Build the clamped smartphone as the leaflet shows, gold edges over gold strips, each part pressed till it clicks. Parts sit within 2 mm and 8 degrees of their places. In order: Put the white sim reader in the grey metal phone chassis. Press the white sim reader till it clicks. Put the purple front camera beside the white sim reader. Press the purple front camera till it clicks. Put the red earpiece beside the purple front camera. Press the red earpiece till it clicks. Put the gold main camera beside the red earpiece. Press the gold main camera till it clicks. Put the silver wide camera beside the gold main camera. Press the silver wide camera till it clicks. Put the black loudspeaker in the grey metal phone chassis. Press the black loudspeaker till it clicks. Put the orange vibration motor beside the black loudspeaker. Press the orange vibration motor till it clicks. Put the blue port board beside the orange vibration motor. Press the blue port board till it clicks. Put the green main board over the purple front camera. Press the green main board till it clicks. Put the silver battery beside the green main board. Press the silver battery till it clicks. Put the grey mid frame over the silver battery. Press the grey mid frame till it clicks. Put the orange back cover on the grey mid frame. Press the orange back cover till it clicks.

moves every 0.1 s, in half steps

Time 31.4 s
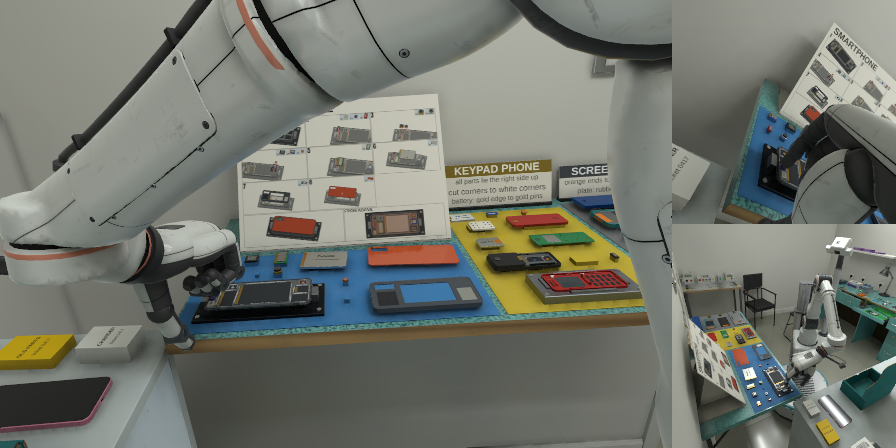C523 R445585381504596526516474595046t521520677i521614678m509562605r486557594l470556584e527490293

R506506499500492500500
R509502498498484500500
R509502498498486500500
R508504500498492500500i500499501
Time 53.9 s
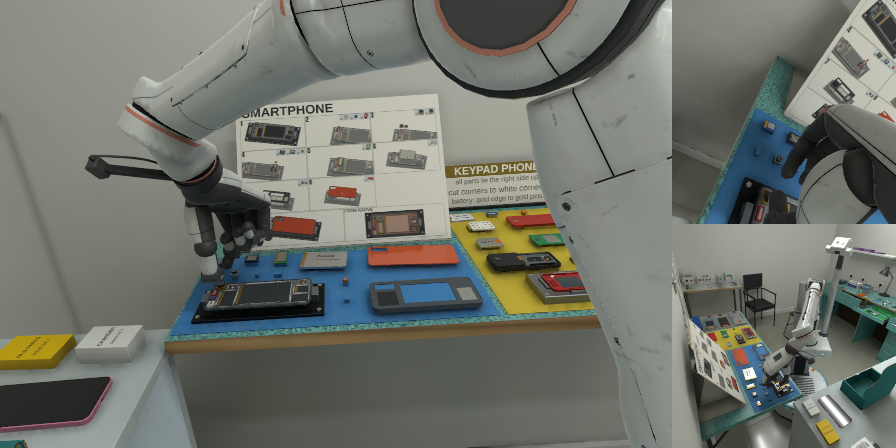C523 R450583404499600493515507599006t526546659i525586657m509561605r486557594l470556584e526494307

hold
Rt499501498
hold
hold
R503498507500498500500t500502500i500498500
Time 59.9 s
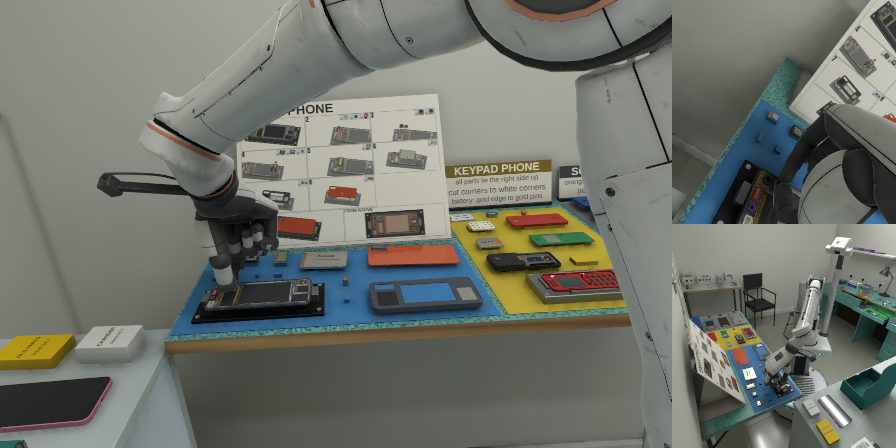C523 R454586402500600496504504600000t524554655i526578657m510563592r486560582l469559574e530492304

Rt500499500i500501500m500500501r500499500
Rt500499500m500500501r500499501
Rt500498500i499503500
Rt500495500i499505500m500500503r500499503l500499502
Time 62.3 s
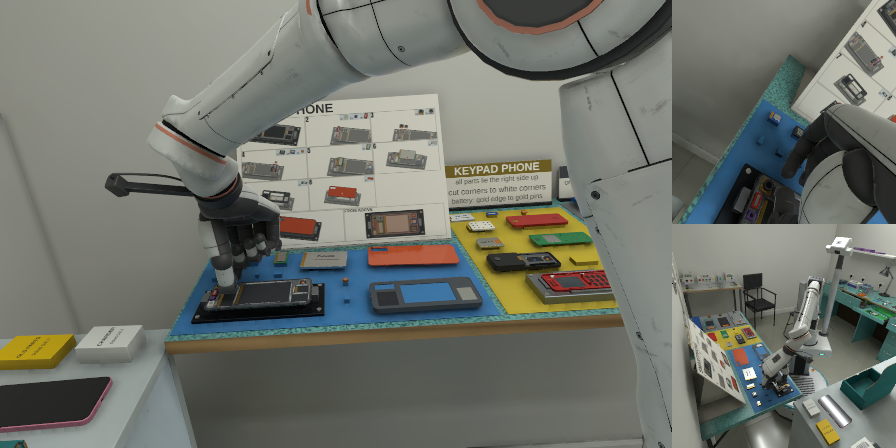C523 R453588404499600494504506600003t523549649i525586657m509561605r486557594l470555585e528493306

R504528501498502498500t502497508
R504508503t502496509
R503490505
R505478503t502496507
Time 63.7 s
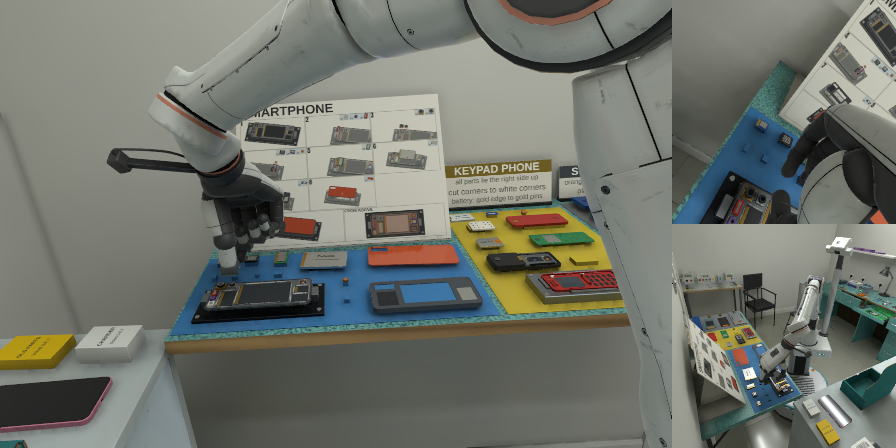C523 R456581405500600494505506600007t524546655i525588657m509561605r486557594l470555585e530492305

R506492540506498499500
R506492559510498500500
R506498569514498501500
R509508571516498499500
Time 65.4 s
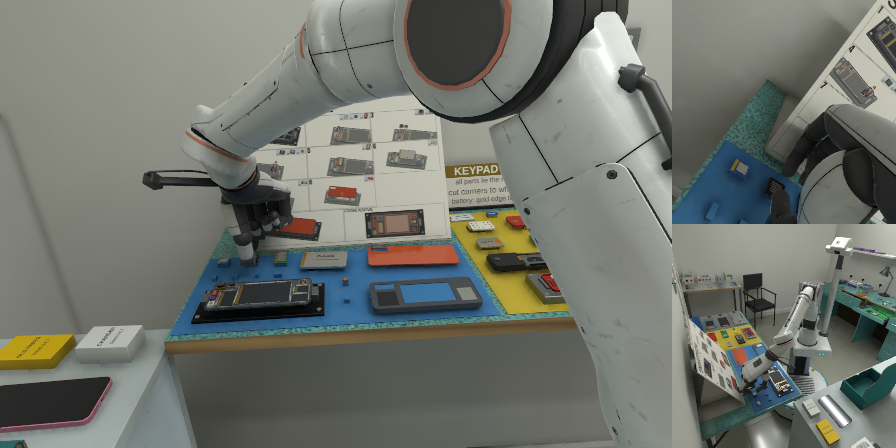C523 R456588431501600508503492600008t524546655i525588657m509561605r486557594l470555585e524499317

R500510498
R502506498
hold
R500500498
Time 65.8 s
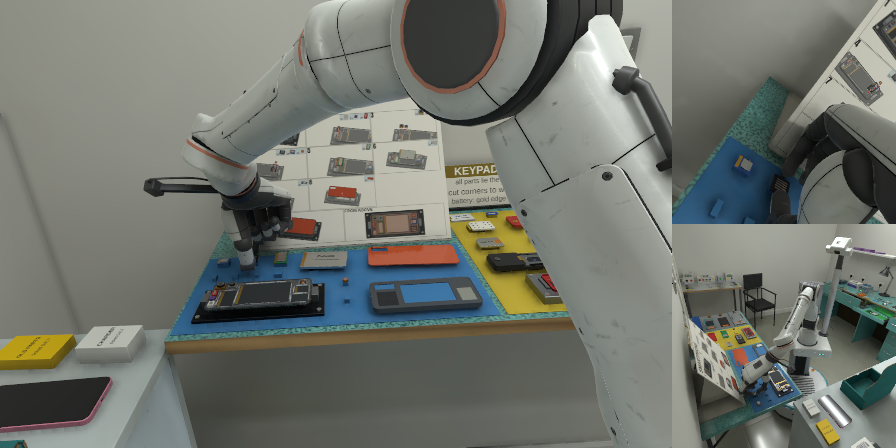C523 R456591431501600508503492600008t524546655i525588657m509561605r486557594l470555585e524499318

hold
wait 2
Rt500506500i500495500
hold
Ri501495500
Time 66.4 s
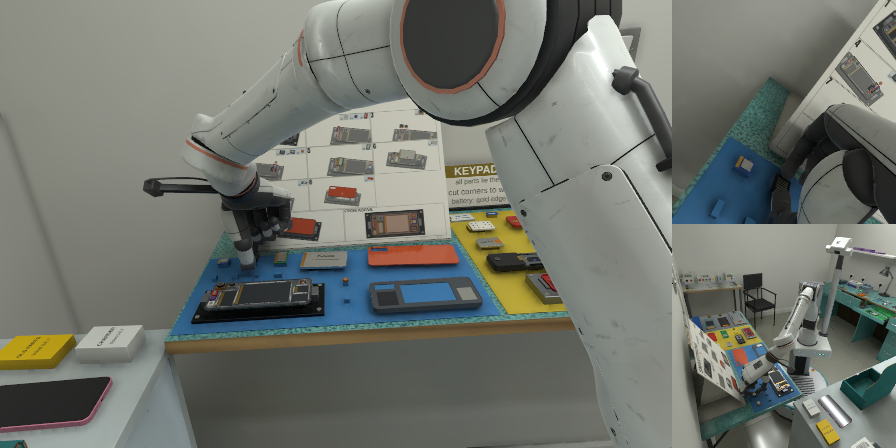C523 R456591431501600508503492600003t524549656i525586658m509561605r486557594l470555585e524499318

Rt500500498i500498498
Rt500502497i501496497m500500497r500500497l500500497
Rt501503497i501496497m500500495r500500496l501500496
R502496498r500500496
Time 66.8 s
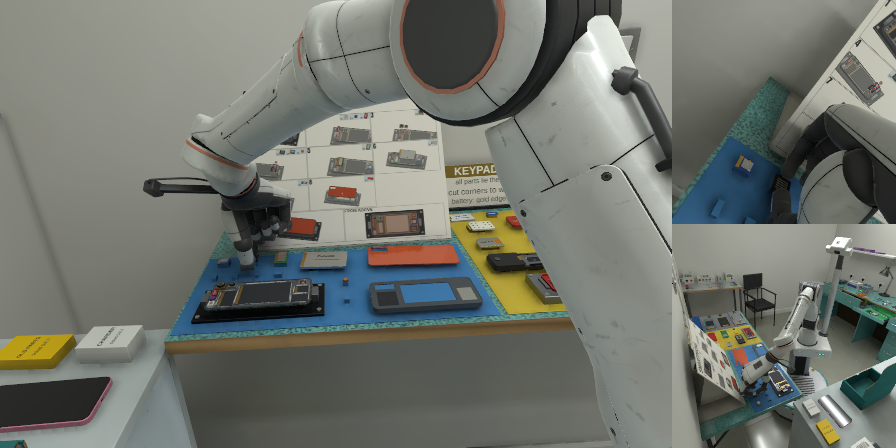C523 R456591431501600508503492600004t525548654i526585656m509562601r486557590l470556581e524499318

R502494498m500500495r500500496l501501496
R502490498t500504499m500500496r500500496
R500486500m500500496r500501496l500501497
R500480500m500500496r500501496l500501497
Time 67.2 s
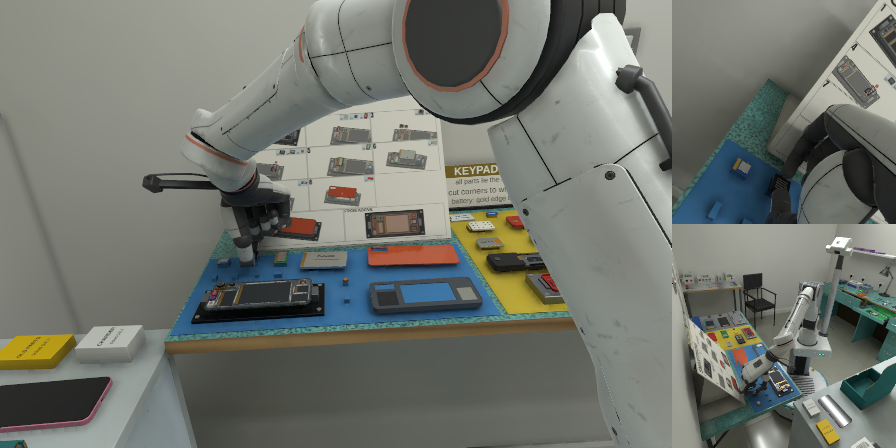C523 R456590431501600508503492600004t525548655i526585656m509562596r486557586l470557578e524499317

R500476498
R502480498t500504498m500501497r499501497l500501498
R500488498
R500496498
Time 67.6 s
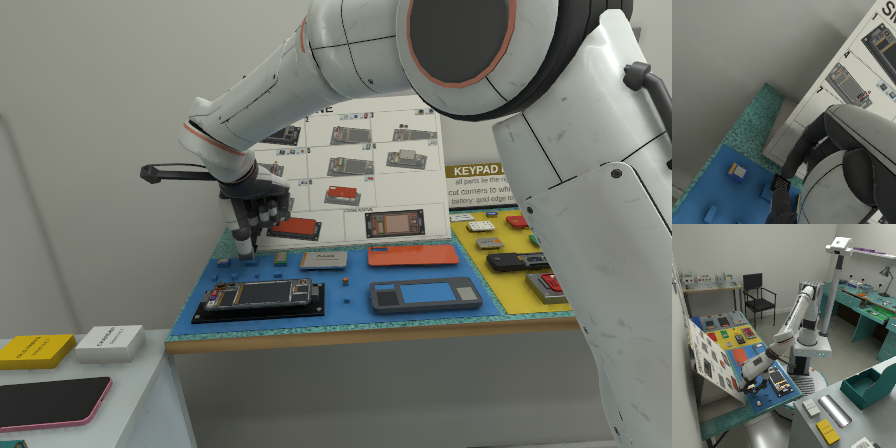C523 R456586431501600508503492600005t525548655i526585656m509563592r486558582l469558575e524499317

Rm500501499r500502499l500501499
hold
R503494496
R505486495
R512480482
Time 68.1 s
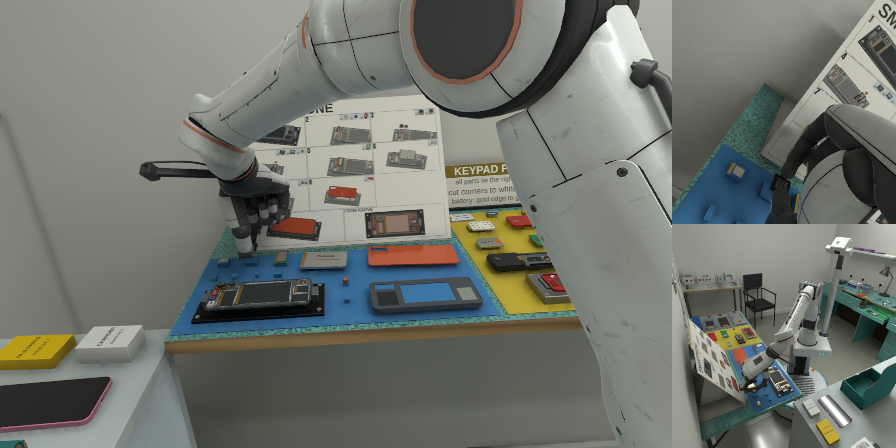C523 R456585430501600508503492600005t525548655i526585656m509563591r486560582l469559574e525498316

R524480462
R537482442
R546482426
R552486417
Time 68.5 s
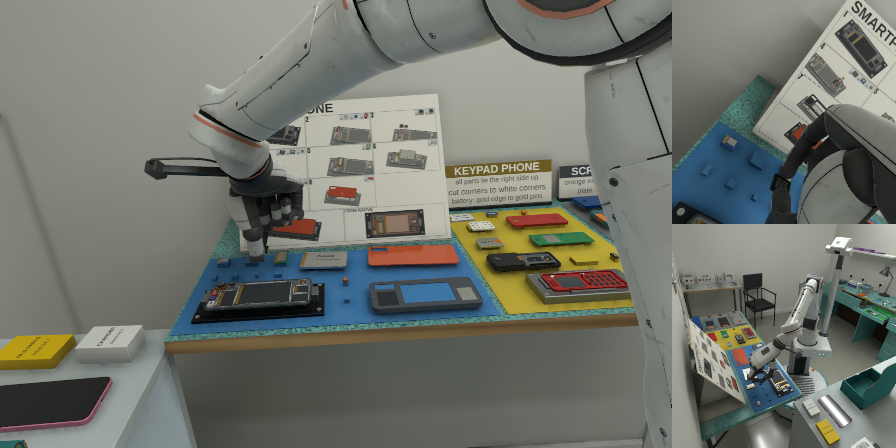C523 R463581419500600508503492600005t525548655i526585656m509563591r486560582l469559574e533491306

R555494415
R554502417
R554508419
R548512426
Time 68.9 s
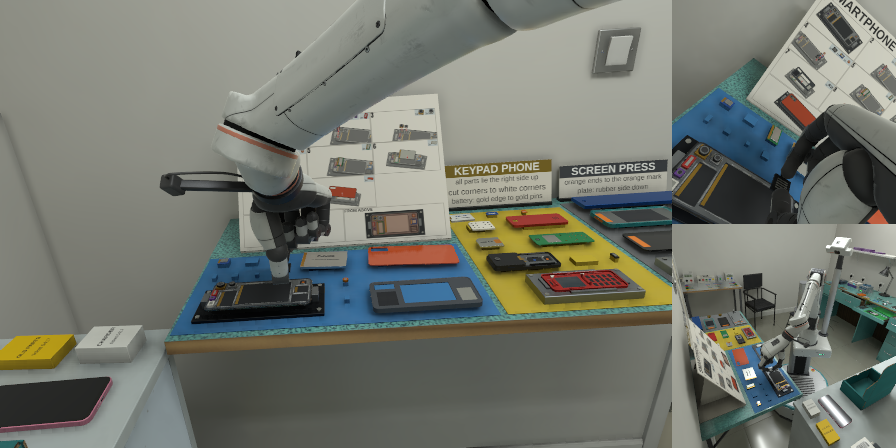C523 R476582399500600509503491600005t525548655i526585656m509563591r486560582l469559574e545485291

R539514439
R528518457
R518522475
R509522488498498500500
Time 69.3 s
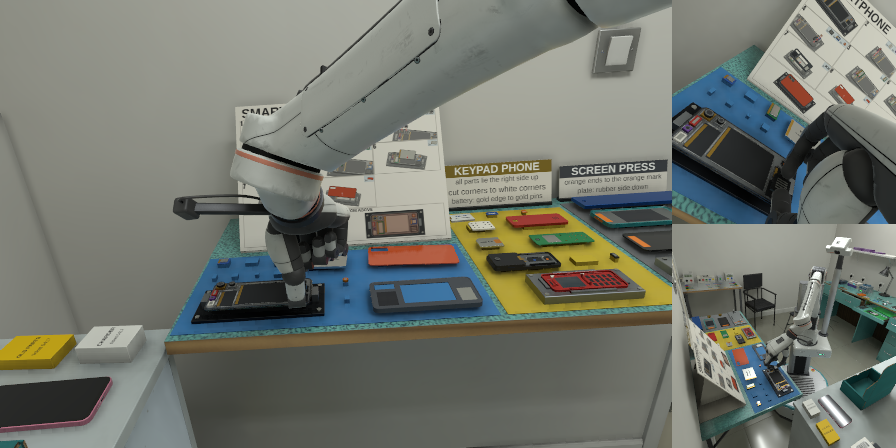C523 R481586391500600509503491600005t525548655i526585656m509563591r486560582l469559574e551484285

R503514496
R502508498
R500502500
hold
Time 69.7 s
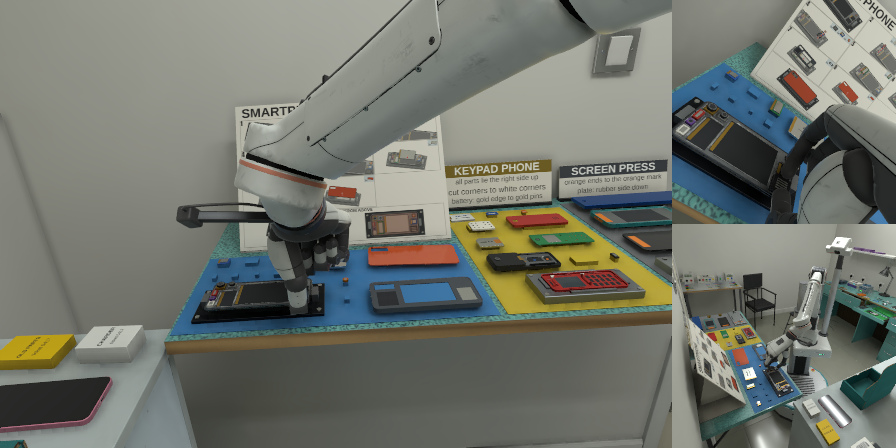C523 R482588391500600508502492600005t525548655i526585656m509563591r486560582l469559574e551484285

hold
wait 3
R500500500
hold
hold
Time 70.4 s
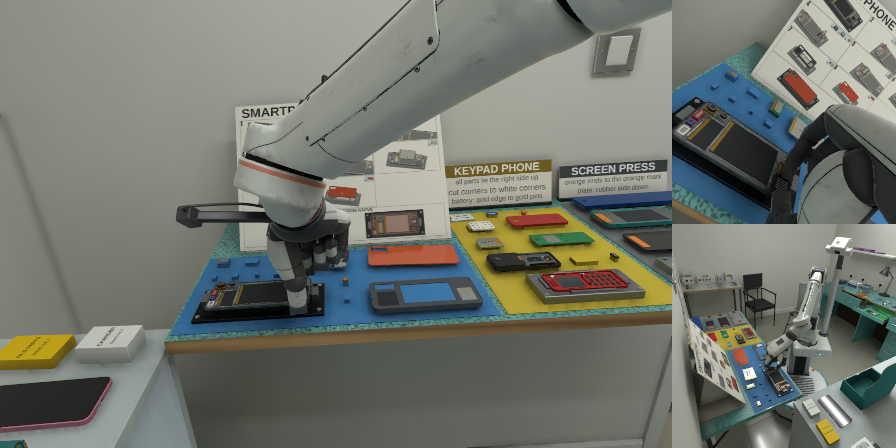C523 R481588391500600508502492600005t525548655i526585656m509563591r486560582l469559574e551484285

hold
Rt500502499i500498499
Rt501500500i500499500
Rt500499500i500501500
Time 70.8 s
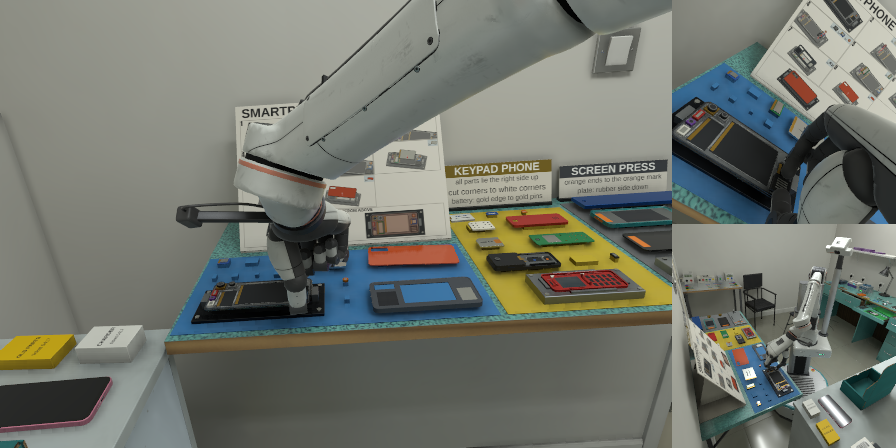C523 R481588391500600508502492600005t525548655i525585656m509563591r486560582l469559574e551484285

Rt500498500i500502500
Rt500497500i500503500m500500501r500500501l500500501
Rt500497500i500503500m500499507r500500504l501498505
Rm500500508r500499505l500499504
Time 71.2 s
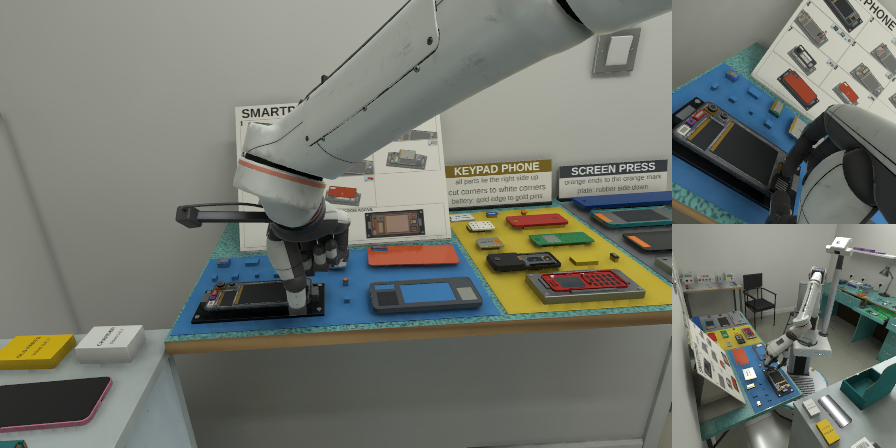C523 R481588391500600508502492600010t525545655i525589656m509563596r486560585l469558577e551484285

Ri499501500m500500508r500499505l501498507
R502498500m500499507r499501504l501498505
R502496500m500500503r500500503l501498504
R500494498m500500503r500500503l500500502
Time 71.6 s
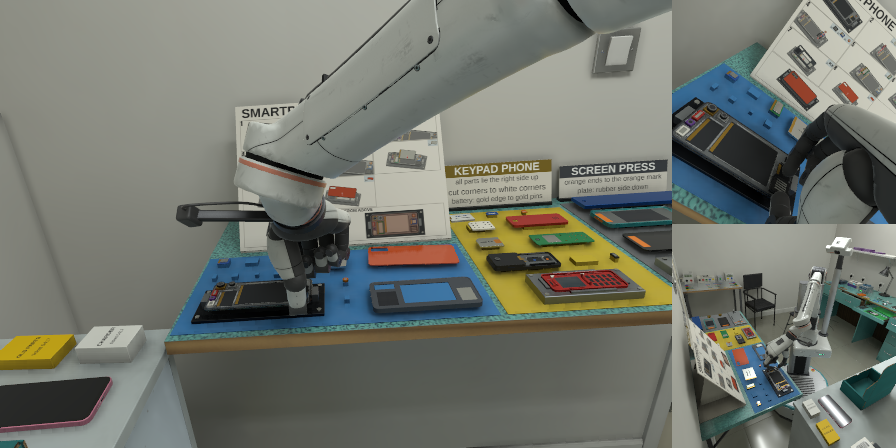C523 R482588391500600508502492600011t525544655i525589656m509562603r486559590l470555583e551484285

R501492496l500500502
R500492490r500499502
R500494480
R501498478r500499502
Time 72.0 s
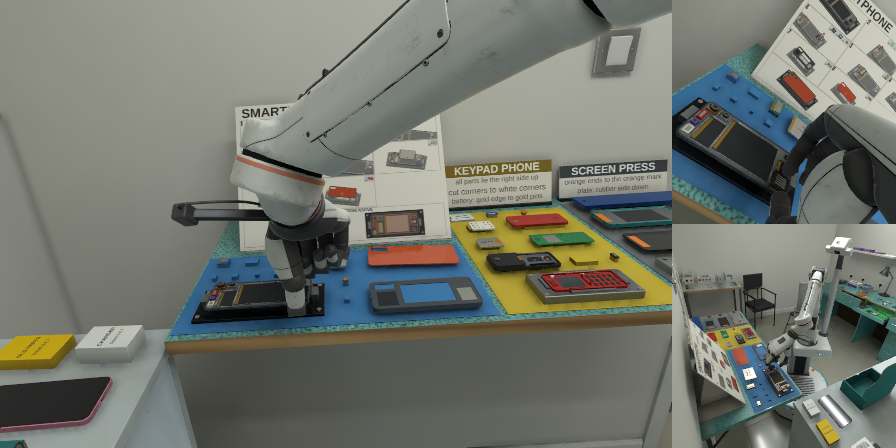C523 R481586388500600508502492600011t525544655i525589656m509562605r486558592l469556585e552484283

R501504486r500499502
R501512494
R502518498500500500500
R502522500
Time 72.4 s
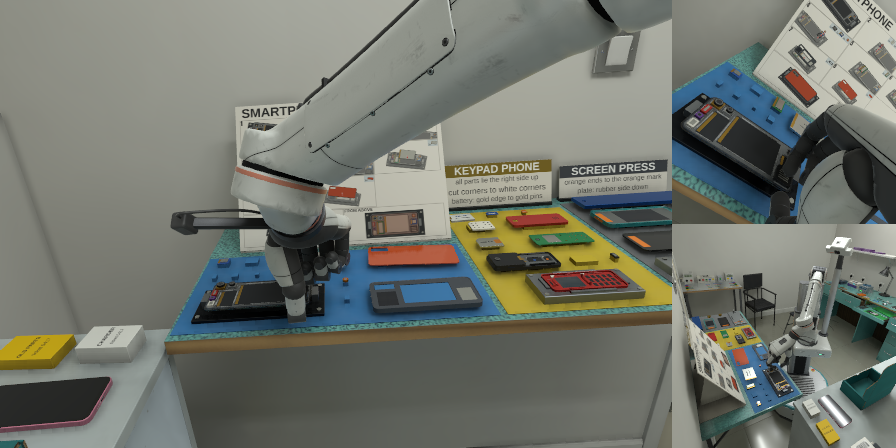C523 R481588387500600509502491600010t525544655i525589655m509562605r486557594l469556585e553484283

R502534498
R500538498i500502503
R499540496i499503505
R499538494i499504507
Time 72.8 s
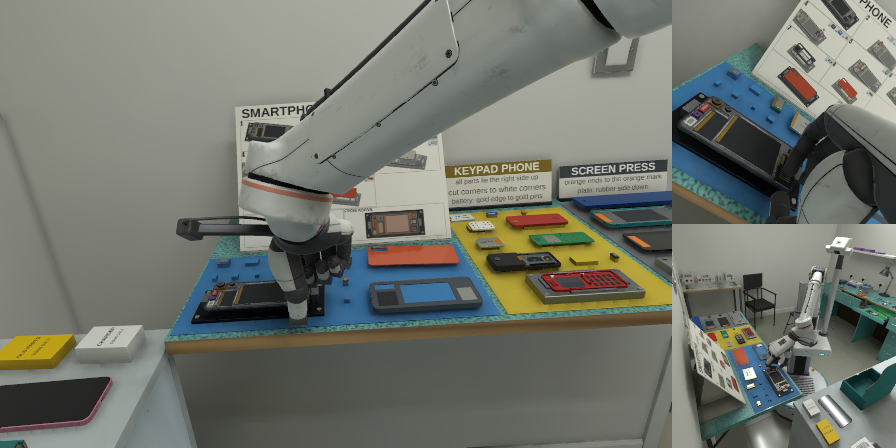C523 R482590388498599511503489599009t525544655i526587650m509562605r486557594l469556585e552484284

R499534494i498505509
R499520494i498506510
R500500492495500495500i498506511
R501486494i498507510
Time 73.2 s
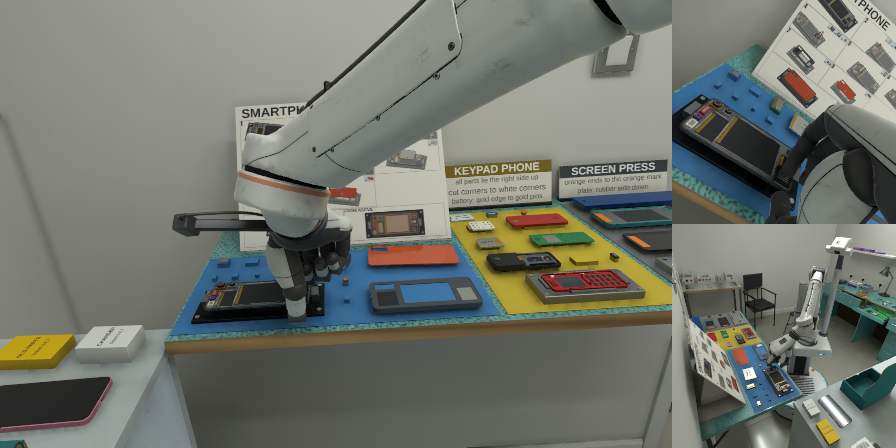C523 R481588387499599510503490599010t525544655i525588656m509562605r486557594l469556585e553484283

R505478497i498507507
R508476500
R510476500i500499498
R508486500i501496495
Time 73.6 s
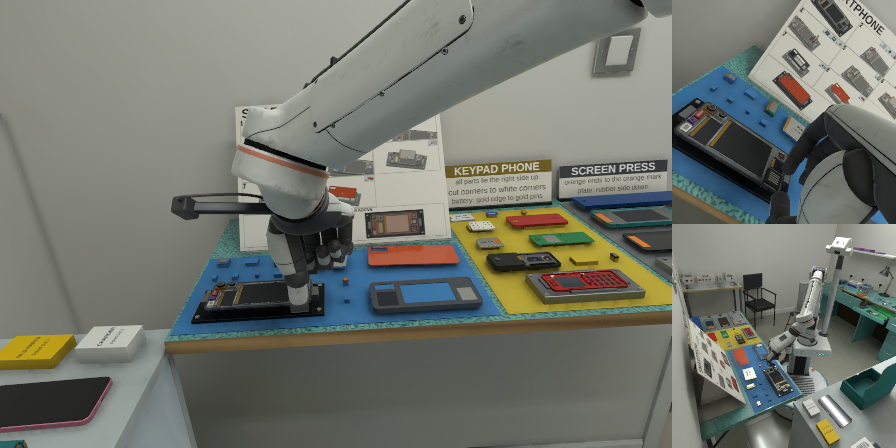C523 R483583387500600509502491600013t525544655i524593661m509562605r486557594l469556585e555484281

R506494501i501496495
hold
hold
Ri500499499
R504498503t500503500i501494500
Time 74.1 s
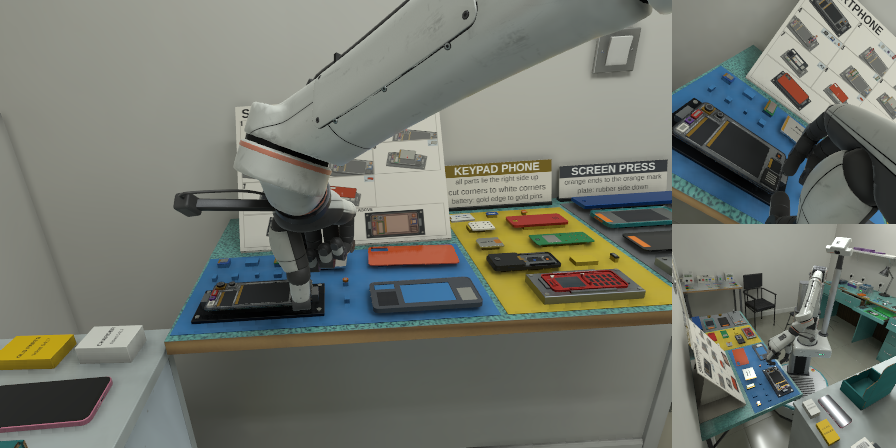C523 R483583387500600509503491600011t525544655i525590657m509562605r486557594l469556585e555484281

R510496510t500504500
R523494525498500500500i501495500
R536490540494498501500t500503500
R548492555492496500500t500498499
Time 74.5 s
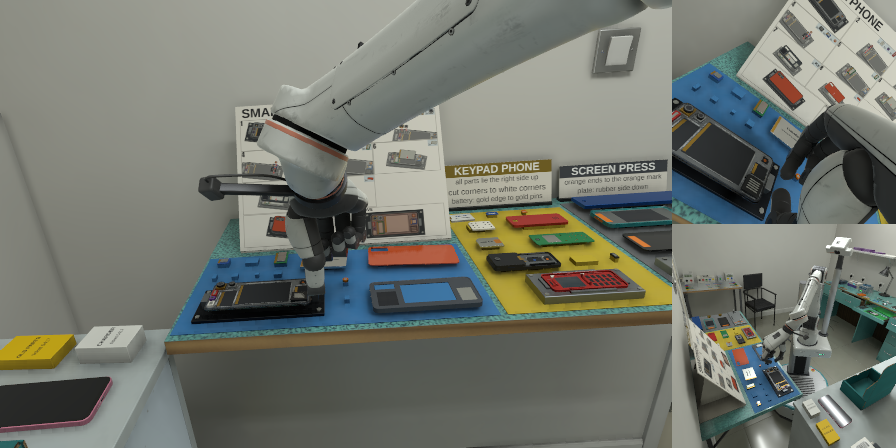C523 R489581394500600505501495600004t525548655i526584657m509562605r486557594l469556585e555484281

R553500560492498500500t500502498i500495498m500500499r500500498l501500498
R551508558494498501500t500501500i499500500m499500501r499500500l501500500
R542510546496498501500t500503500i500498499m499500500r500500499l501500500
R530510533t500501501i500502501m500500501r500500501l500500501
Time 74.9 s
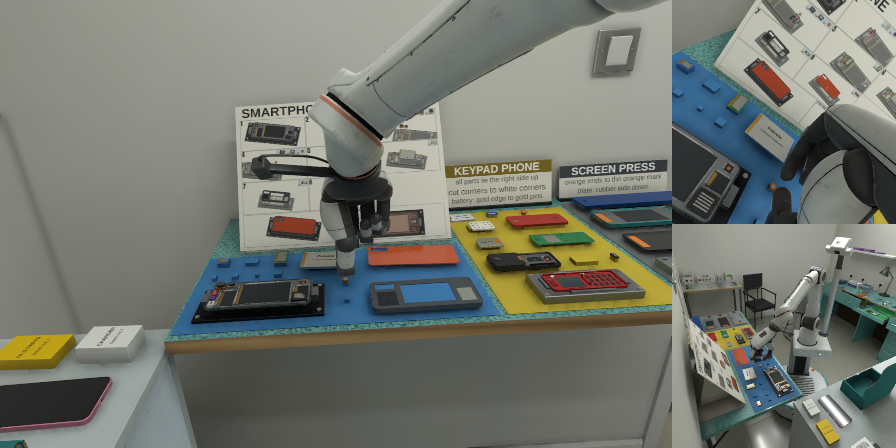C523 R498583404500600500499500600002t525549654i526582656m509562605r486557593l470556584e552484287

R518506520i500501500
R510502510
hold
hold
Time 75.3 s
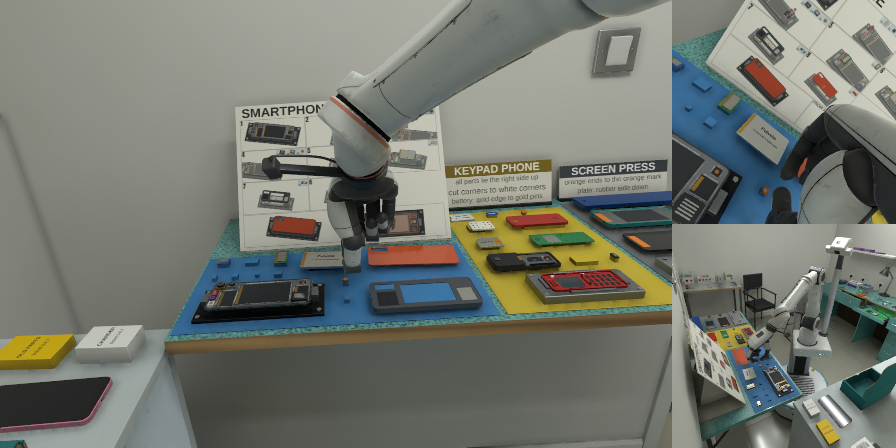C523 R501584407500600500500500600002t525549655i526583656m509562605r486557594l470556585e551485288

hold
hold
R496512499
R494524499
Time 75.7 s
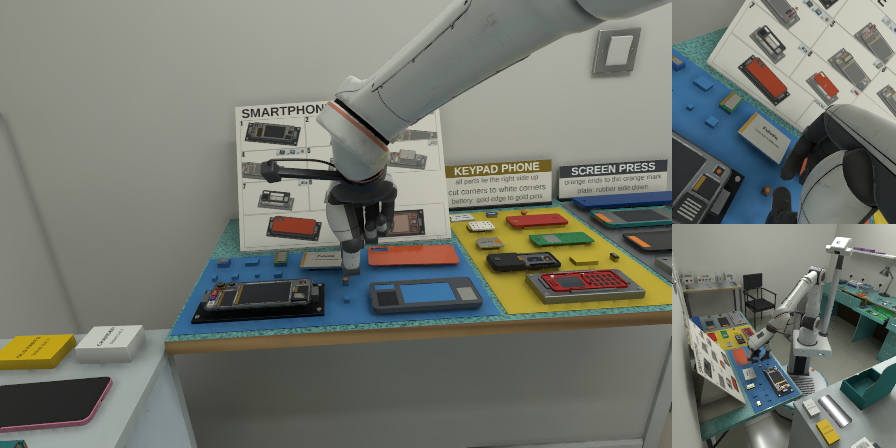C523 R500586407500600500500500600002t525549655i526583656m509562605r486557594l470556585e551485289

R494528499
R494524499
R496518499
R498512500
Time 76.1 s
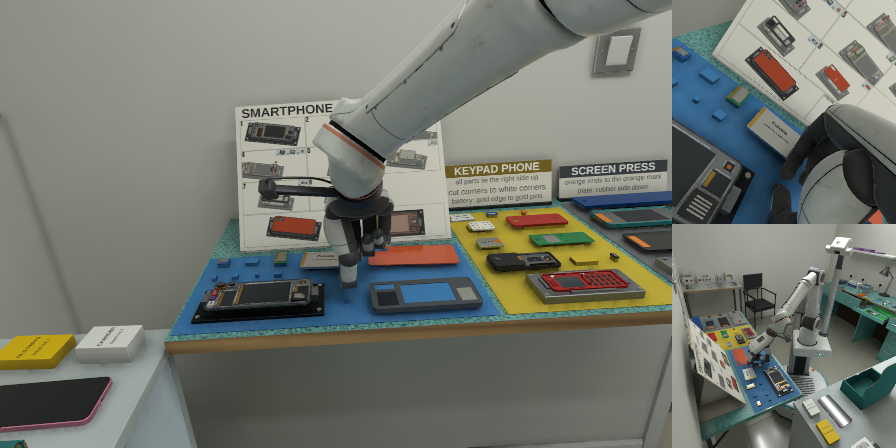C523 R499591407500600500500500600002t525549655i526583656m509562605r486557594l470556585e550485291

R500506498500500500500
hold
hold
R500500500
hold
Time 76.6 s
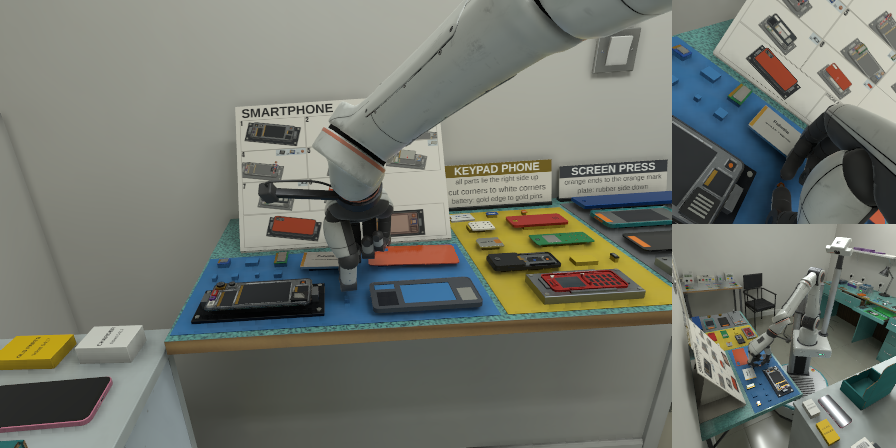C523 R499591407500600500500500600002t525549655i526583656m509562605r486557594l470556585e550485292

hold
Rt499503500i500498500
Rt499505500i500495500
Rt500505500
Rt500504500i500495500
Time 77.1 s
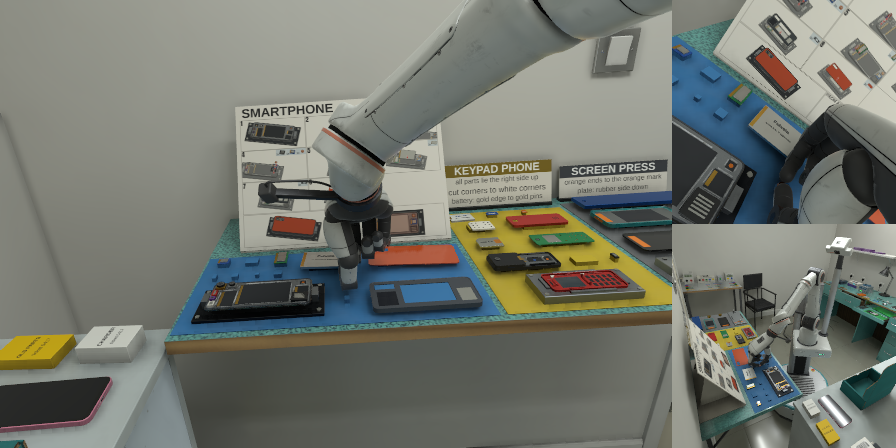C523 R499591407500600500500500600000t524554655i526579657m509562605r486557594l470556585e549485292

Rt500503500i500495500
Rt500499499i500499499
Rt501502498i501498498m500500498r500500498l501500498
Rt501503498i501497498m500499495r500500496l501500496
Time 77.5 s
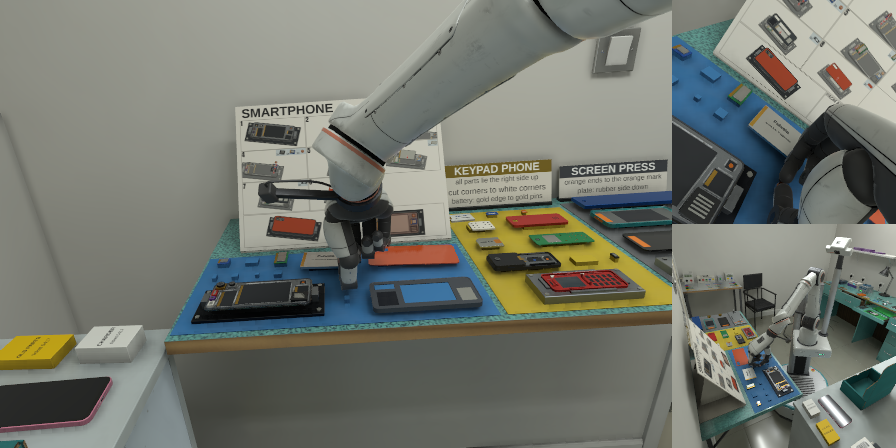C523 R499591407500600500500500600000t524554654i526578656m509562604r486557593l470556584e549485292

Rt501504498r500500496
R502496498t500503499i500498499m500500495r500500496l501501496
R502494498t500502499m500500496r500500496l500501497
R500490500m500501497r500501497l500501497
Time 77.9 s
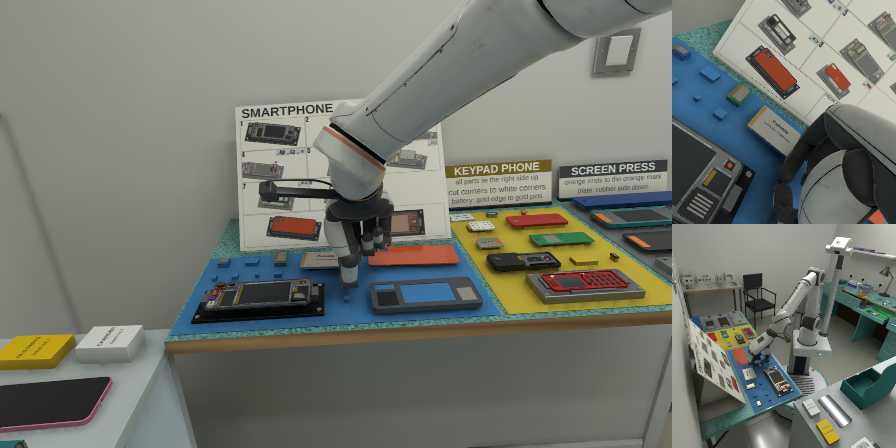C523 R499591407500600500500500600000t524554655i526578657m509562598r486557587l470557579e550485291

R500484500
R500478498r499502499
R500476498
R500484500
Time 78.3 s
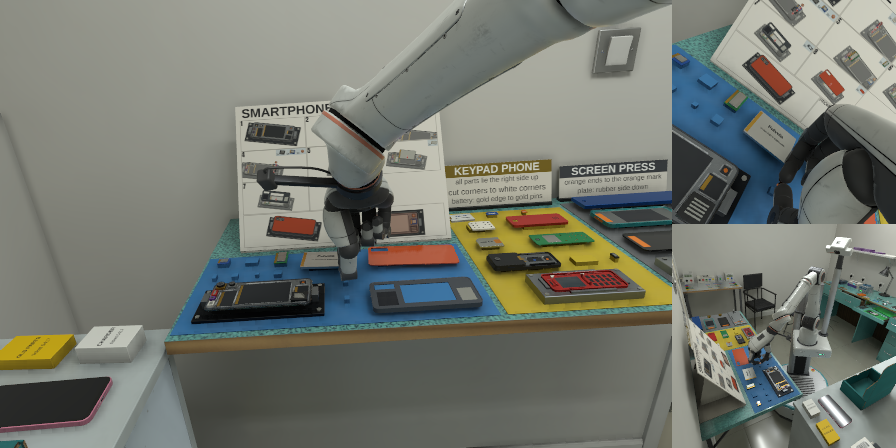C523 R499587407500600500500500600000t524554655i526578657m509562597r486559586l470557578e550485290

R500494500
hold
hold
R496490497498500500500
R490482498498502500500
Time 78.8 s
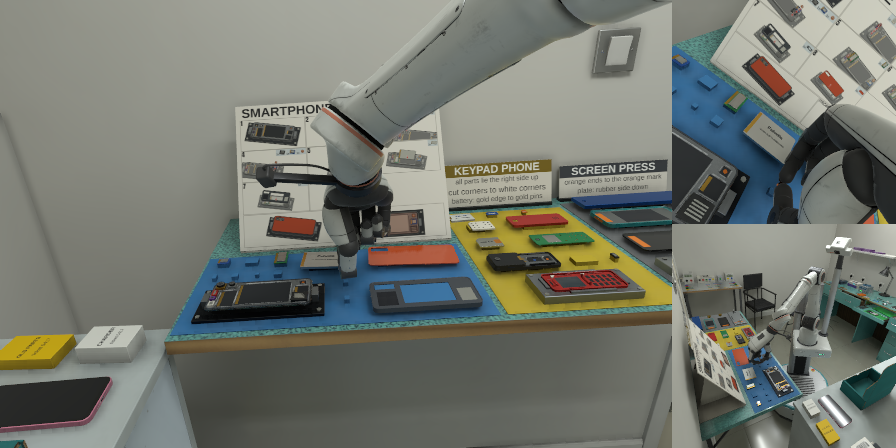C523 R499586407500600500500500600000t524554655i526578657m509562597r486559586l470557577e550485290

R469482493496508501500
R446490487492512500500
R434498484490514500500
R440504485490512500500
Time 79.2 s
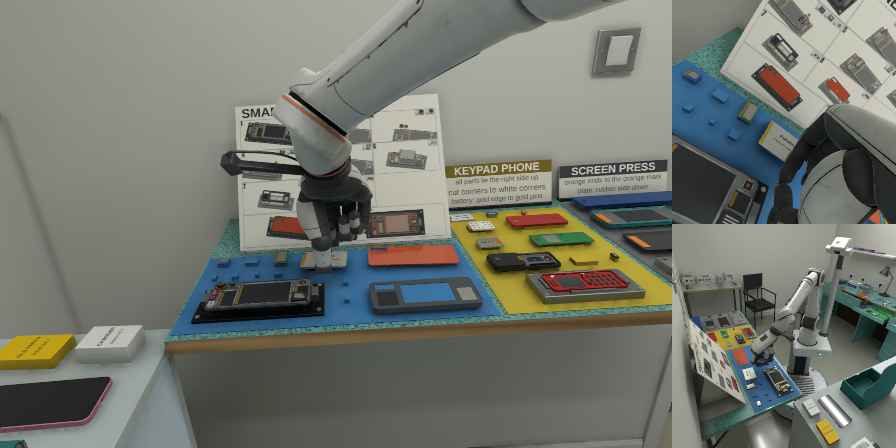C523 R491583405500600496506504600000t524554655i526578657m509562597r486559586l470557577e547486294

R457514489494508501500
R477520493t500503499m500500499r500500499
R491518496m500500498r500501498l500501499
R498510498t501503499m500500497l500501498
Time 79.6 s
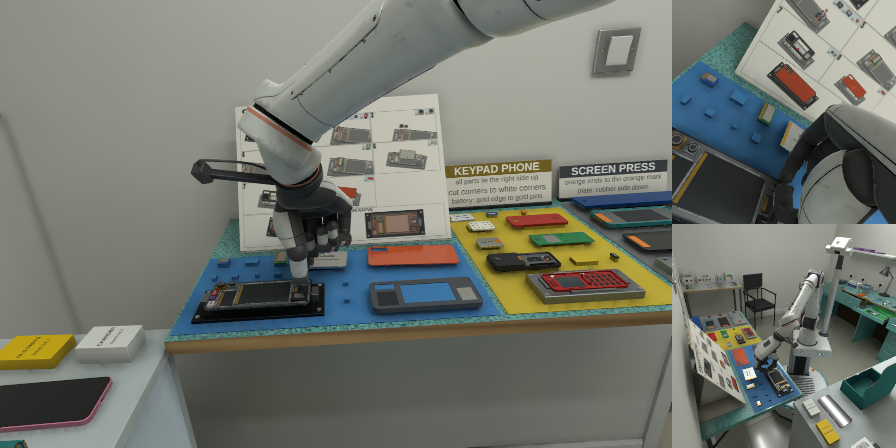C523 R482587403499600492512508599000t524554655i526578657m509562596r486559585l470557577e543487297

R502504498m500500499r500500499l501500499
R502500498500500500500m500500501l501499501
Rr500500501
Rr500500501
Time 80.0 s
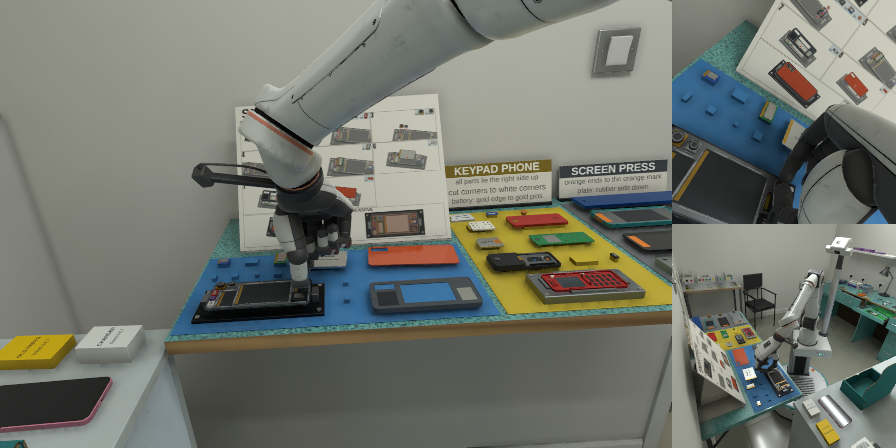C523 R482588402499600492512508599000t525554655i526578656m509562595r486559585l469557577e543487297

Rt500502499
Rt500501500i500499500
Rt500499500i500501500r500500499
Rt500498500i500502500
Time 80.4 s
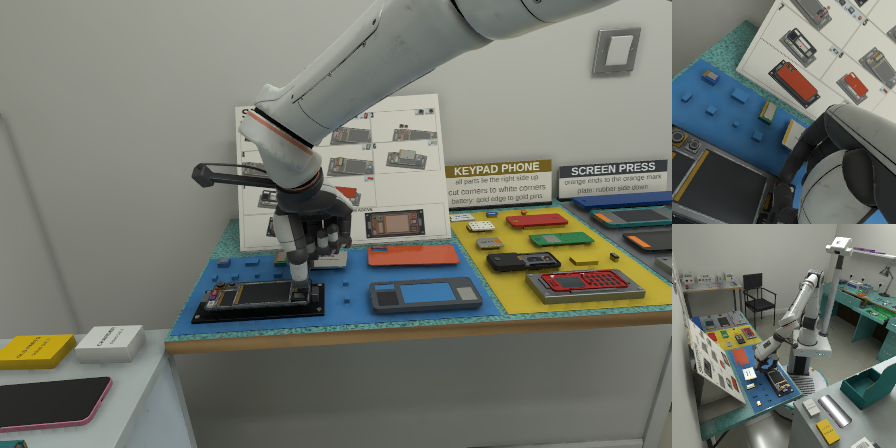C523 R482588402499600492512508599000t525554655i526578657m509562595r486559585l469557577e543487297

Rt500497500i500503500
Rt500494500i499506500m500500503r500500503l500500502
Rt500496500r500500504l501498504
Ri499504500m499501505r500501504l501499506
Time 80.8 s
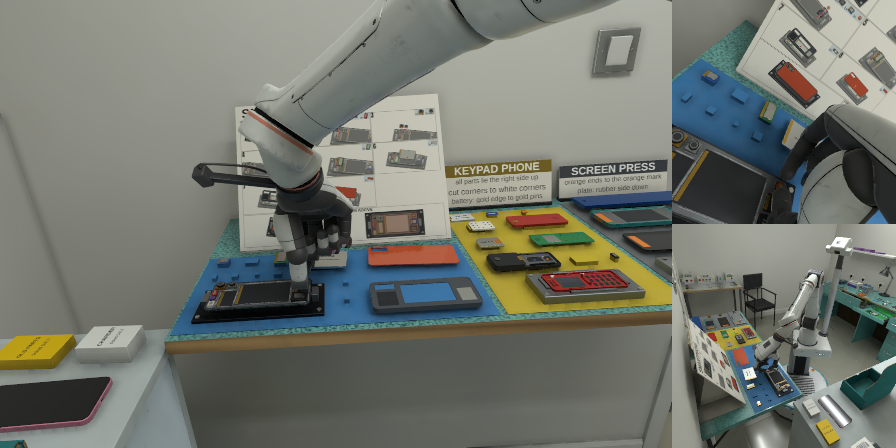C523 R482588403499600492512508599002t524549655i526583656m509562597r486559587l469557578e543487297

Rm499500503r500500503l501499504
Rm500500503r500500503
Rm500500503l500500502
R500496500m500500503r500499502
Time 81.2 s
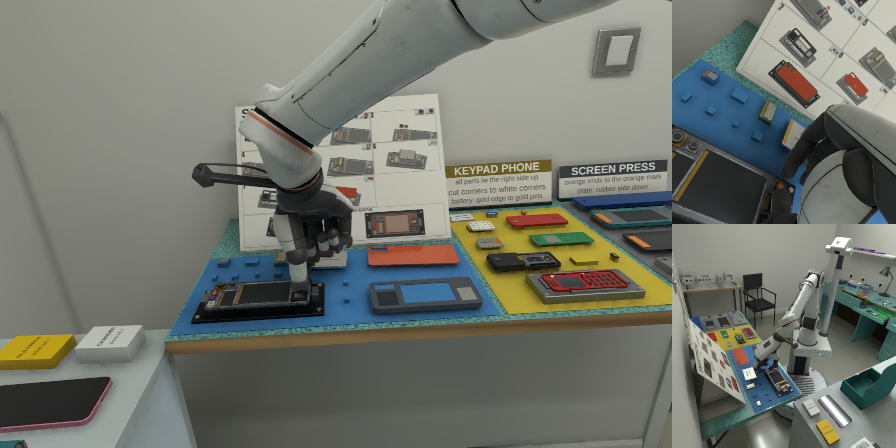C523 R482588403499600492512508599005t524548655i525586657m509562603r486559592l470555584e543487297

Rm500500503
R502492500r500499501
R502490502m500500502r500499501
R502492509502500500500
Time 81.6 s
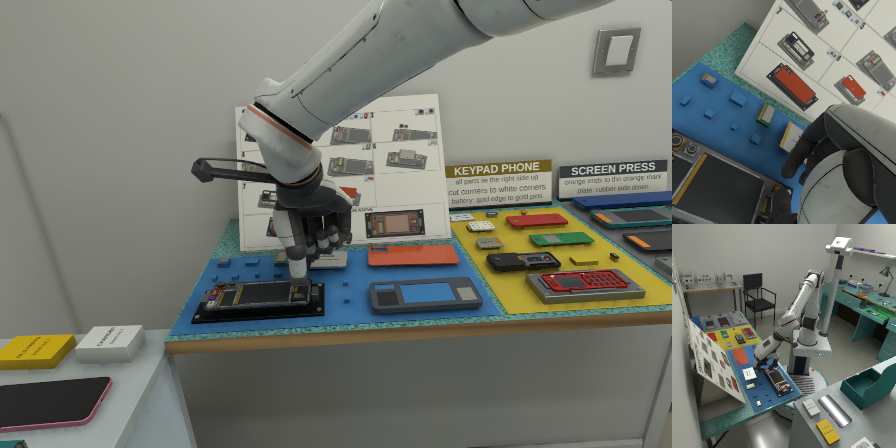C523 R482586403499600492512508599005t524548655i525586657m509562605r486557593l470555585e543487297

R503498515
R504502511502500500500
R501506504
R502512500
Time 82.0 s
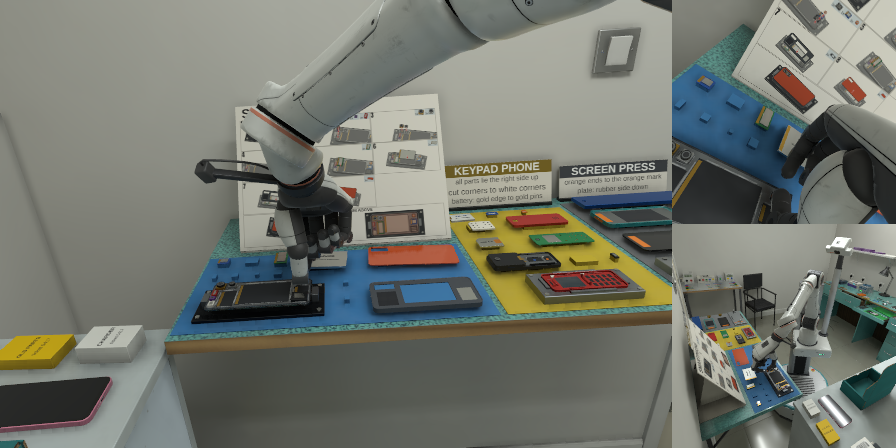C523 R482587406499600493511507599005t524548655i525586657m509562605r486557594l470556585e542487298

R500518498
R501526496
R503536495
R503540496
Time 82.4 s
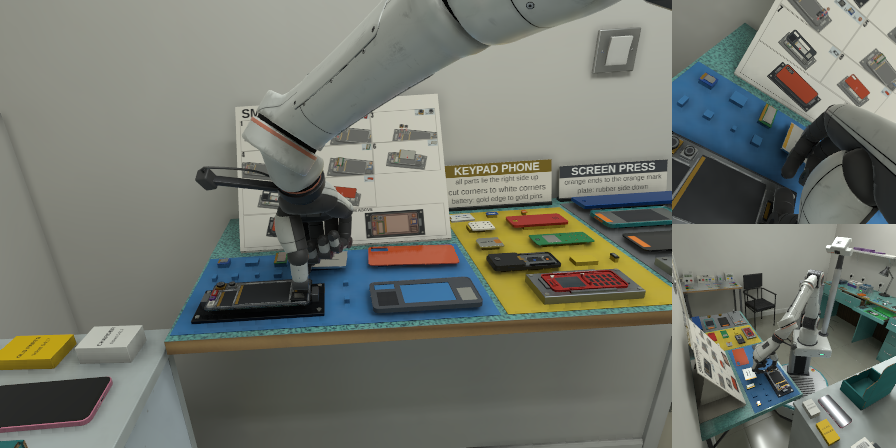C523 R482589405498600494511507599004t524549650i525586657m509562605r486557594l470556585e542487299

R502540498
R504536499
R504528501t502499506
R505510503t502498507
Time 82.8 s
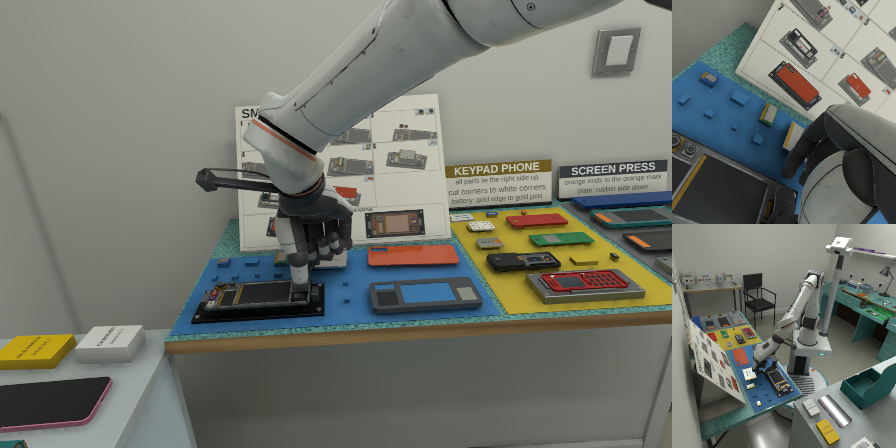C523 R482590405498600493511507599004t523549649i525586657m509562605r486557594l470556585e542487299

R505488505t502498508
R505476503t502497508
R508470502t501498505
R511472498t500500499
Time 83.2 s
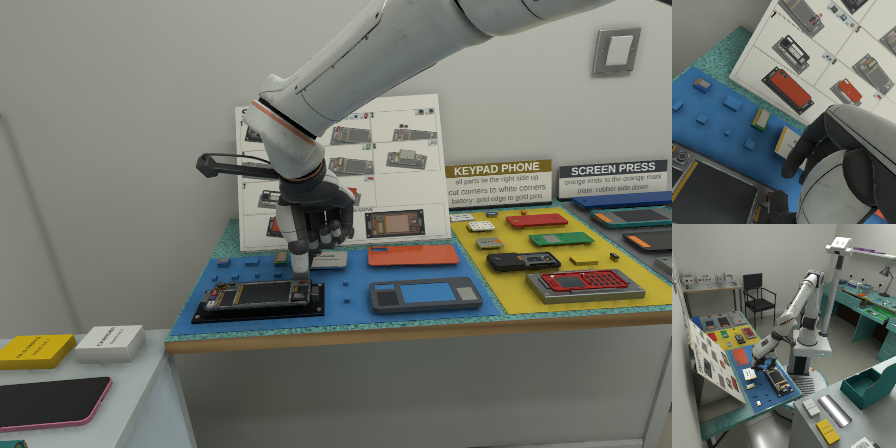C523 R483584406499600493511507599006t526546659i525586657m509562605r486557594l470556585e543487298

R511480498t499501497
R507490497t499501497
Rt499501498
hold
hold
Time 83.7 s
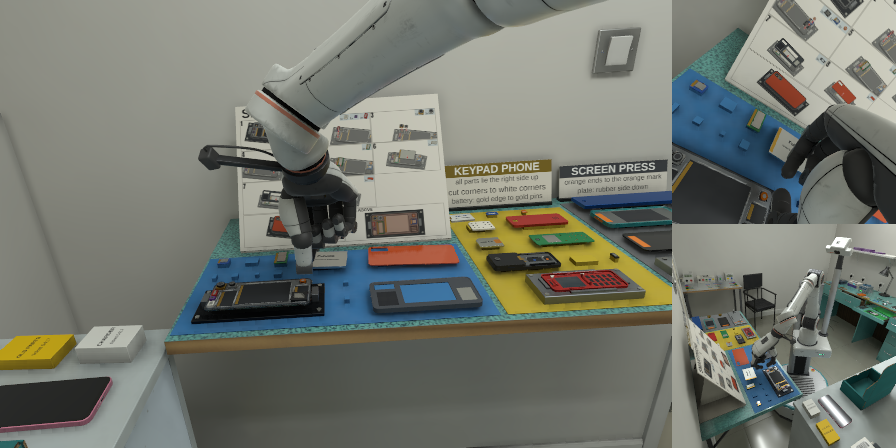C523 R484583405499600493512507599005t524548655i525586657m509562605r486557594l470556585e544486296

R495498503500496500500t500501499i500498499
R488496510500490500500t501506497i501493497m500500497r500500498l501500498
R476494517502480500500t500501499i500498499m499500500r499500500l501500500
R466494524502470500500t500506498i501494498m500500498r500500498l500500498
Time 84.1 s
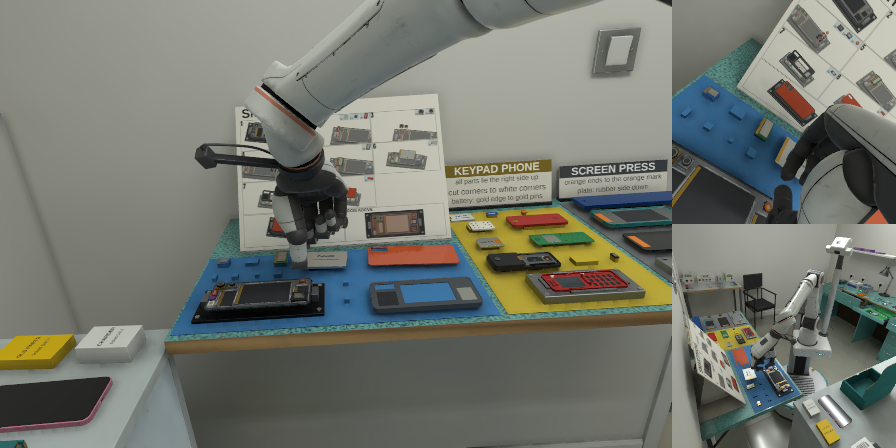C523 R480582408500600493500507600000t525551653i526582655m509562604r486557593l470555584e543487298

R459492528502458502500t499499502i499501502m500500502r500500501l500500501
R454490533502448502500t500502500i500498500m500501500r500501500l500500499
R455490531503444505500t500497502i500502502m500500502r500500502l500500501
R457490530503444505500
